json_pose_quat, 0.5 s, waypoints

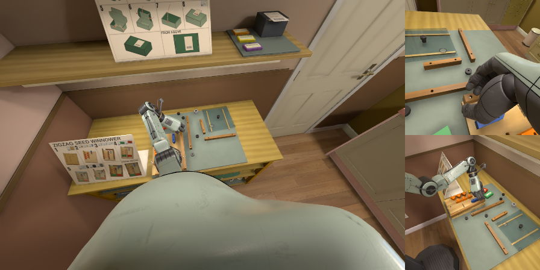R 694 -59 110, 33 -20 -92, -73 -67 -11, 29, tips 19 32 148, 31 80 150, 8 81 149, -13 48 79. Base. Head -20 57. Camera 98 -24 876, 51 -19 -84, -34 -94 0
{"arm": {"position": [0.694, -0.059, 0.110], "rotation": [0.026, 0.893, -0.404, 0.195], "gripper": 0.029, "thumb": [0.019, 0.032, 0.148], "index": [0.031, 0.080, 0.150], "middle": [0.008, 0.081, 0.149], "ring": [-0.013, 0.048, 0.079]}, "base": [0.000, 0.000, 0.000], "head": [-0.350, 0.990]}

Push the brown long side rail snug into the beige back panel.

{"arm": {"position": [0.693, -0.059, 0.082], "rotation": [0.023, 0.894, -0.402, 0.196], "gripper": 0.030, "thumb": [0.019, 0.032, 0.149], "index": [0.031, 0.081, 0.150]}}
